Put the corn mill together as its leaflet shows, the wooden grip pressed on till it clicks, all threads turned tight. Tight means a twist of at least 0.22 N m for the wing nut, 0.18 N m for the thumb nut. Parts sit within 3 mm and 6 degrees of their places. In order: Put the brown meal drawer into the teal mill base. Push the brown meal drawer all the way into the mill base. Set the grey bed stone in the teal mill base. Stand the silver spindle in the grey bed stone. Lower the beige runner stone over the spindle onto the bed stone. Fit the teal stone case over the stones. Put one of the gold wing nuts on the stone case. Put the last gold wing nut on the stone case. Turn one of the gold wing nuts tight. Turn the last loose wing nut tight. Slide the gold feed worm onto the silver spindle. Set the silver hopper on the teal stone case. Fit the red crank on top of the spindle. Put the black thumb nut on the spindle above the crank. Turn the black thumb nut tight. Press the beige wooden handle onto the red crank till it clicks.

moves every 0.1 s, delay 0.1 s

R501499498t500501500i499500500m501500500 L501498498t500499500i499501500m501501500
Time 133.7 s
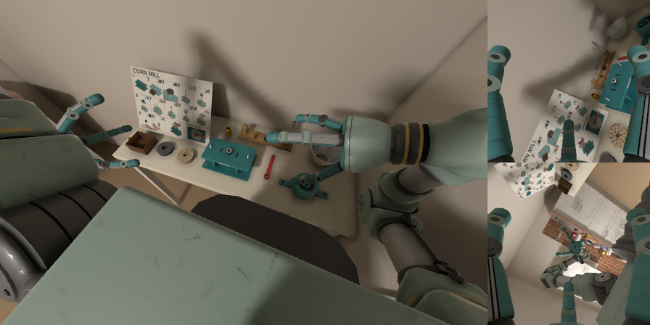C558 R527567299421550536462506408142t500418647i571541647m429541647e591605276 L429573314587507549542541419142t500582647i571459647m429459647e398509314

Rt500509500i492496500m508496500 Lt500491500i492505500m508505500
Rt500512500i490494500m510494500 Lt500488500i490506500m510506500
Rt500511500i491494500m509494500e504499498 Lt500489500i490506500m510505500
Rt500508499i491495499m509495499 Lt500492500i491505500m509505500
Rt500506500i491495500m509495500 Lt500494500i490505500m510505500
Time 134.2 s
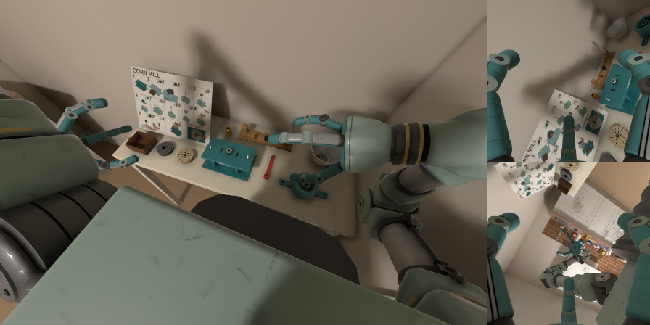C558 R527567299421550536462506408125t500429647i561535647m439535647e591605276 L429573314587507549542541419125t500571647i561465647m439465647e398509314

Rt500505500i491495500m509495500 Lt500495500i490505500m510506500
Rt500506500i490494500m510494500 Lt500495500i490505500m510506500
Rt500507500i490494500m510494500 Lt500493500i490506500m510506500
Rt500508500i490494500m510494500 Lt500492500i490506500m510506500
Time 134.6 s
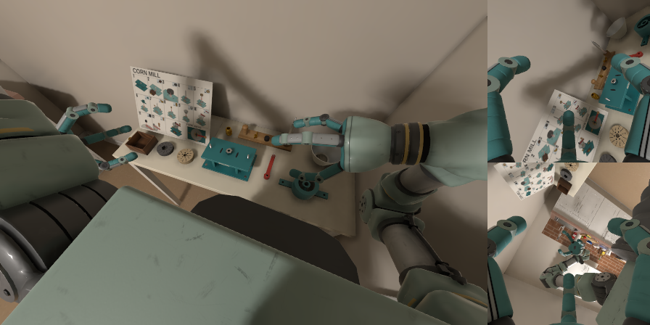C558 R527567299421550536462506408104t500437647i551529647m449529647e592605276 L429573314587507549542541419104t500564647i550471647m450471647e398509314

Rt500508500i490494500m510494500 Lt500492500i490506500m510506500
Rt500508500i490494500m510494500 Lt500492500i490506500m510506500
Rt500508500i490494500m510494500 Lt500492500i490506500m510506500
Rt500508500i489494500m511494500 Lt500491500i490506500m511506500
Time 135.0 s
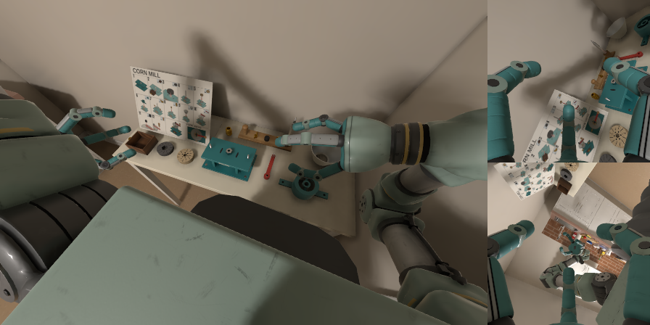C558 R527567299421550536462506408080t500446647i539522647m461522647e592605276 L429573314587507549542541419079t500554647i539477647m461478647e398509314

Rt500511500i489494500m511494500 Lt500489500i489506500m511506500
Rt500512500i489494500m511494500 Lt500488500i491506500m506504500
Rt500512500i490494500m510494500 Lt500488500i495503500m505503500
Rt500512500i495497500m505497500 Lt500487500i497502500m504502500
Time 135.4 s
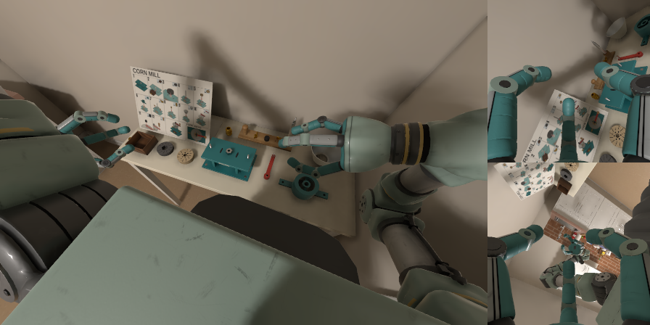C558 R527567299421550536462506408053t500458647i527516647m473516647e592605276 L429573314587507549542541419053t500542647i527484647m473484647e398509314

Rt500513500i496497500m504497500 Lt500496499i494503498m506504498
Ri499499500m501499500 Lt500486495i480511491m520512491
Rt500508497i487492494m513492494 Lt500497499i497502499m503502499
Rt500504500i499499500m501499500 Lt500488496i490506495m511506495
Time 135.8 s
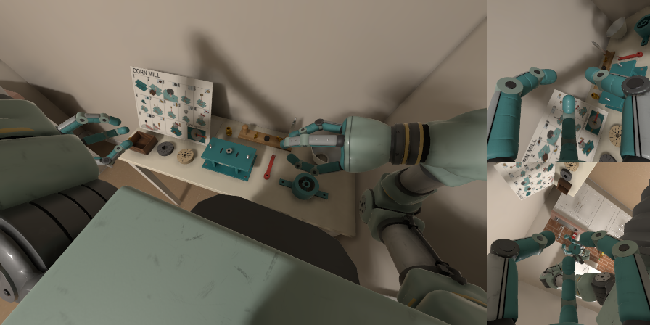C558 R527567299421550536462506408034t500473647i521512647m479512647e592605276 L429573314587507549542541419033t500530646i519489645m481489645e398509314

Rt500507497i491495496m509495496 Lt500502502i510494504m490494504
Rt500514495i486492492m514492492 Lt500502502
Rt500500501i504503502m496503502
Rt500495503
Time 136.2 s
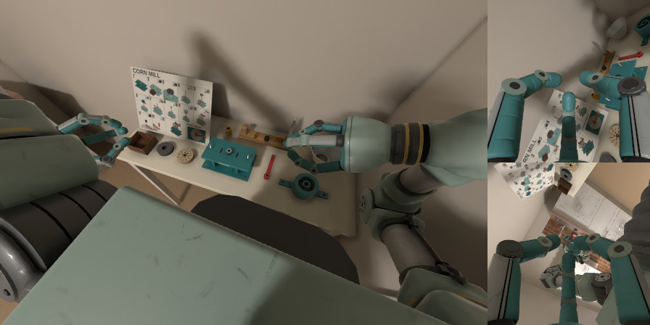C558 R527567299421550536462506408013t500482644i511506643m489506643e592605276 L429573314587507549542541419029t500525645i519489645m481489645e398509314

Li502499501
Ri506503502m494503502
Ri502501500m498501500
hold
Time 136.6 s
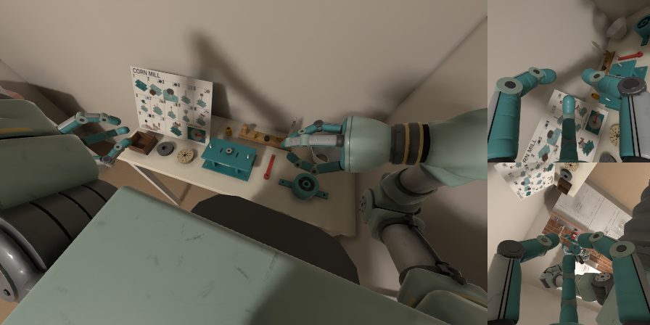C558 R527567299421550536462506408028t500478647i519511647m481511647e592605276 L429573314587507549542541419038t500527647i523486647m477487646e398509314

hold
R501498498 L501498498
R501497498 L501497497
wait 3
R501499498
B498505501
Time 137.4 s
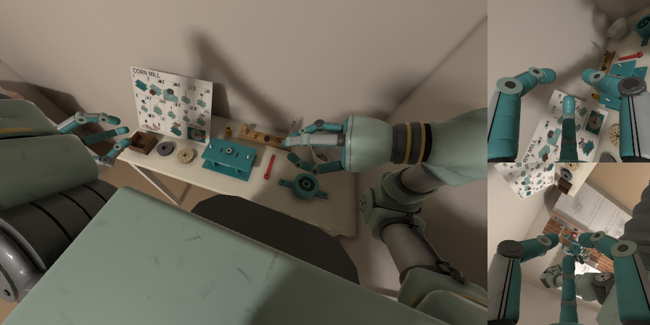C558 R527567298421550536462506408029t500477647i519511646m481511646e592604276 L429572314587507549542541419038t500527647i523486647m477487646e398508314

B494514502
B489526503
B485536503
B481545505
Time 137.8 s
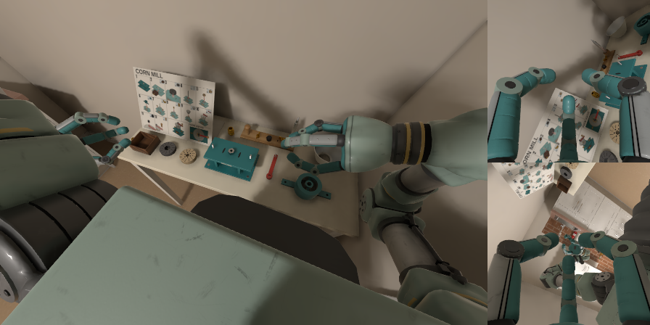C558 R527567298421549536462506408029t500477647i519511646m481511646e589604276 L428572313587508549542541419038t500527647i523486647m477487646e395508314

B478551506
B476555506
B476556506
B477555506
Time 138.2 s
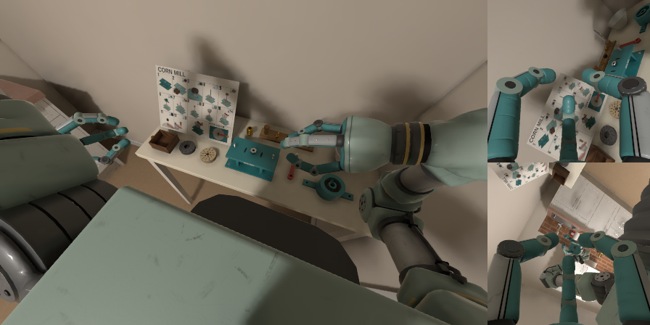C558 R527566298421550536462506408029t500477647i519511646m481511646e592604276 L429572313587507549542541419038t500527647i523486647m477487646e398508314

B479551506
B481545505
B484537504
B488527503
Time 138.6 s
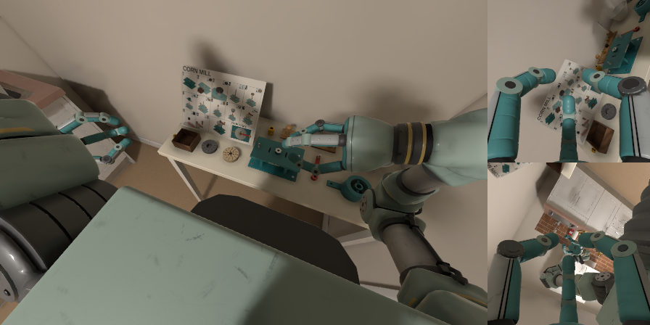C558 R528567298421550536462506408029t500477647i519511646m481511646e594604276 L430573314587507549542541419038t500527647i523486647m477487646e400508314

B493517502
hold
hold
hold
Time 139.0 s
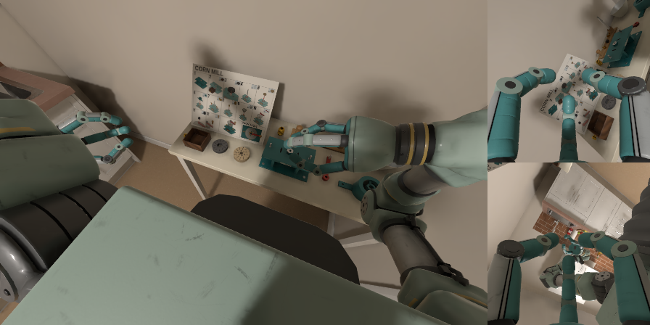C558 R529567298421550536462506408029t500477647i519511646m481511646e595605276 L431572314587507549542541419038t500527647i523486647m477487646e402508315

hold
hold
hold
hold
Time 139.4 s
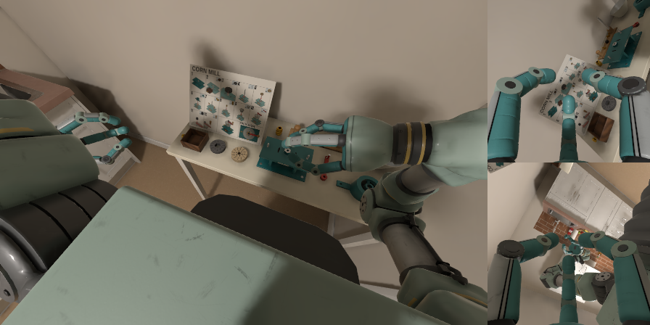C558 R527567298421550536462506408029t500477647i519511646m481511646e591604276 L429572314587508549542541419038t500527647i523486647m477487646e397508314

hold
hold
R503499498 L503498498
R501502498e499503500 L501502498e501504501
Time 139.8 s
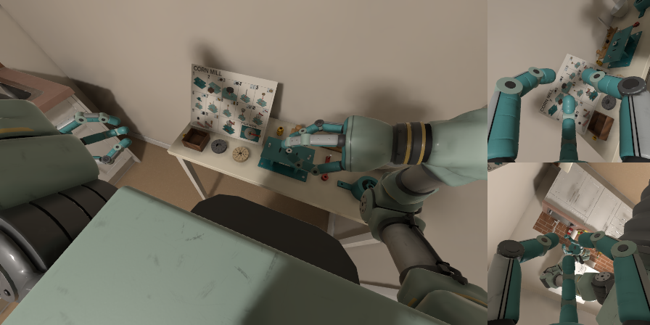C558 R528567298421550536462506408029t500477647i519511646m481511646e593604276 L430572314587507549542541419038t500527647i523486647m477487646e399508314

R499508498e499510501 L499509498e500510501
R499516498e500518500 L499516498e501518501
R499520498e500522501 L500520499e502521501
R501517499e500519501 L501517499e503518501
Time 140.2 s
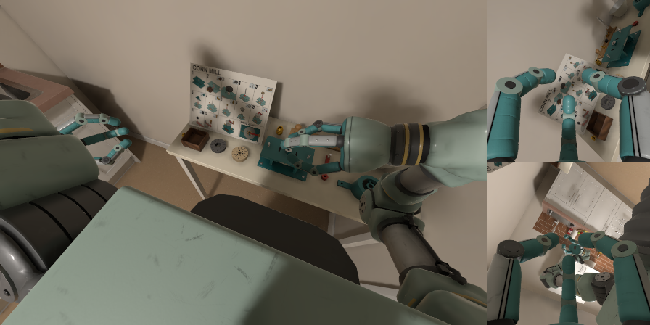C558 R527567298421550536462506408029t500477647i519511646m481511646e592605276 L429573314587507549542541419038t500527647i523486647m477487646e398509314

R502509499
hold
hold
hold
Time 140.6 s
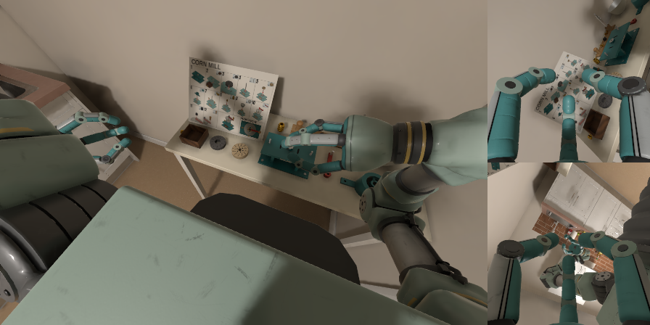C558 R527566298421550536462506408029t500477647i519511646m481511646e592604277 L429572314587507549542541419038t500527647i523486647m477487646e398508314

hold
hold
hold
L500499498
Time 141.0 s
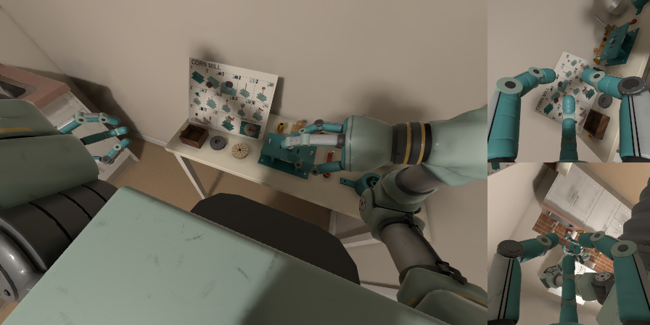C558 R527567298421550536462506408029t500477647i519511646m481511646e592604277 L429572314587507549542541419038t500527647i523486647m477487646e398508314

L499499496500500501500
L497499494501500502500
L494500490501500504500
L491500487501500506500
R500499498 L489501483501500507500e498501498
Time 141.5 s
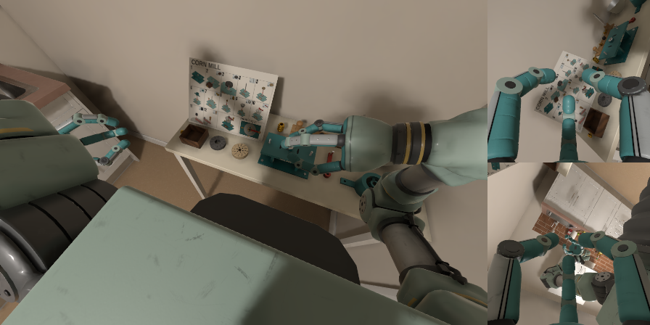C558 R527567298421550536462506408029t500477647i519511646m481511646e592604276 L428573313587509549541542419038t500527647i523486647m477487646e398508314

L487500480502500509500e497502497
L484500476502500510500e496502497
L482499472502501512500e495501496
L481499468502501513500e494500494
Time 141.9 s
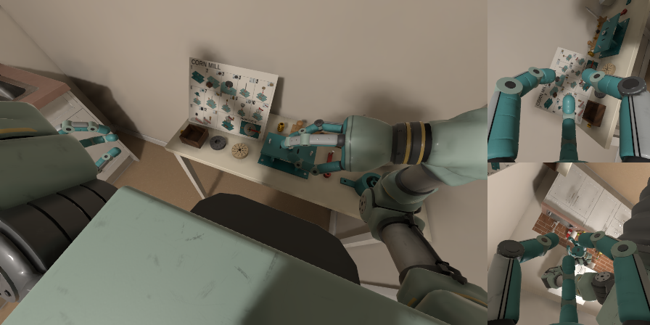C558 R527566298421550536462506408029t500477647i519511646m481511646e592604277 L424573307586516549537547420038t500527647i523486647m477487646e397508312

L480497463501502514500e493500493
L480496460501502514500e492501492
L480493456500503515500e493500492
L482490453500504515500e493500492
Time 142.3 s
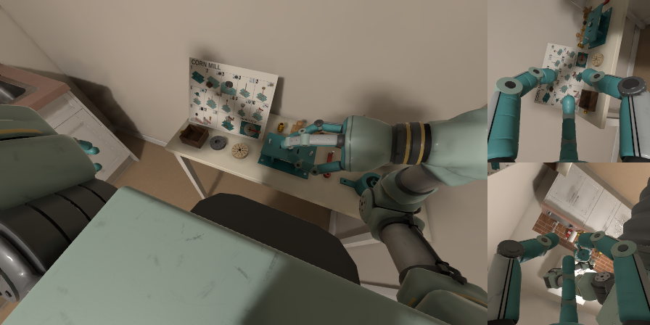C558 R527567298421550536462506408029t500477647i519511646m481511646e592604277 L416573295583529548527554420038t500527647i523486647m477487646e393508309

L483487451499505516500e493499491
L485483449498505515500e493499491
L488480447498506515500e492500490
L491476445497506514500e492500490
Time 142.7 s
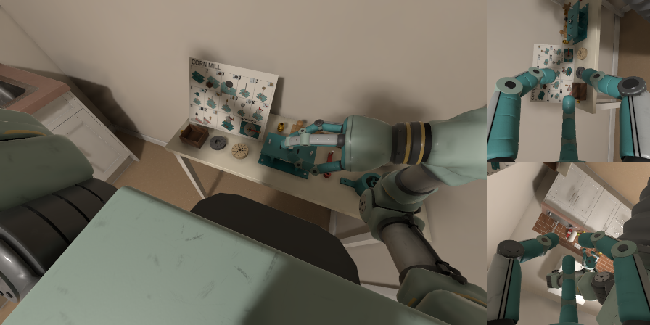C558 R527567298421550536462506408029t500477647i519511646m481511646e592604277 L411571281579543545515557419038t500527647i523486647m477487646e391508307

L495471446496507513500e493500491
L499467447495507512500e494500491
L503463449495508511500e494500492
L507460452494507509500e494500491
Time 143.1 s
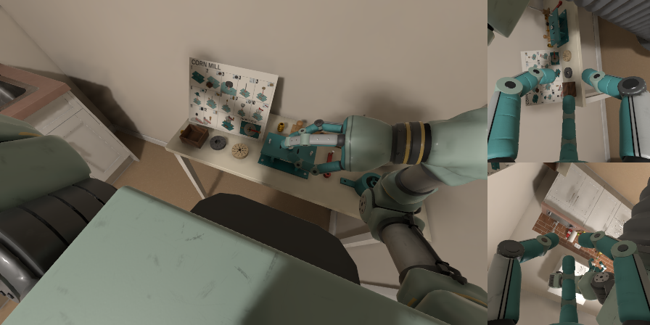C558 R527567299421550536462506408029t500477647i519511646m481511646e592604277 L408563264574556537501554416038t500527647i523486647m477487646e389508303

L511457456494507508500e494500492
L515454460493507506500e495500493
L519452465493507505500e495501494
L522451471493506503500e496501495
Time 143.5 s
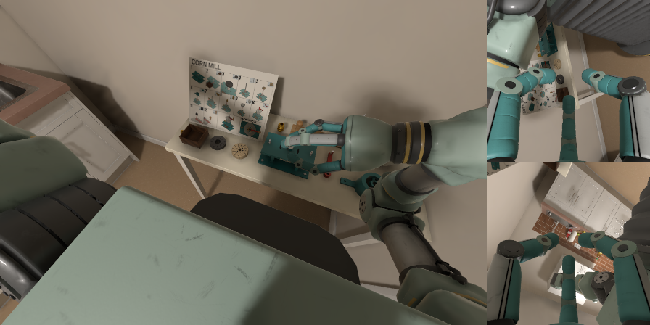C558 R527567299421550536462506408029t500477647i519511646m481511646e592604277 L411548248570567526488547413038t500527647i523486647m477487646e386508299

L524451478494506502500e496502495
L526451484494505501500e496502496
L527452490494504500500e496503496
L528453495494503500500e496504497
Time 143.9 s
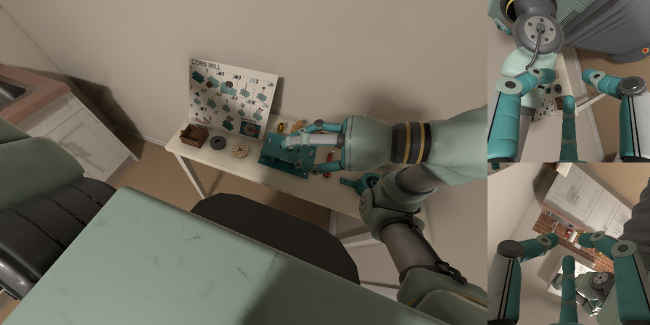C558 R527567299421550536462506408029t500477647i519511646m481511646e592604277 L418534241569570518482541411038t500527647i523486647m477487646e385508297

L527456500495503499500e496505497
L527459505496502499500e496505498
L526462509496501498500e496505499
L524465512496501498500e496505499
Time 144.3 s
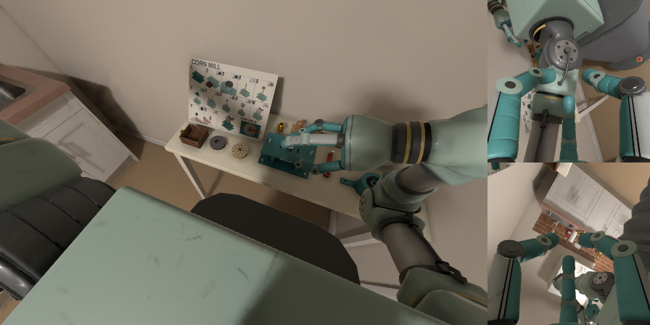C558 R527566299421550536462506408029t500477647i519511646m481511646e592604277 L426520241569571511479535409038t500527647i523486647m477487646e384508296

L523469515497500498500e496505499
L521473516498500498500e496505499
L518477516498499498500e497505499
L516480515e497504499
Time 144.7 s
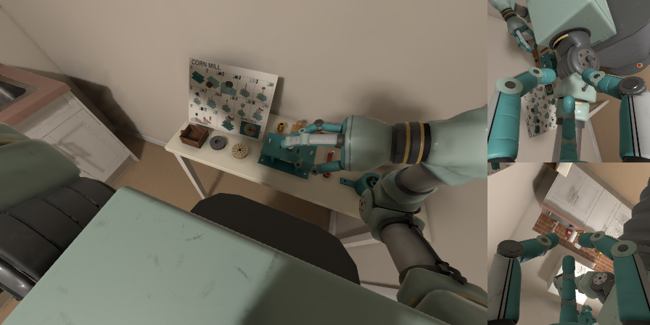C558 R527567299421550536462506408029t500477647i519511646m481511646e592604277 L434510246570570508479532408038t500527647i523486647m477487646e383509295

L513483514499499499500e498504500
L511486513499499499500e498503500
L509489510e498504500
L507492507e498503500
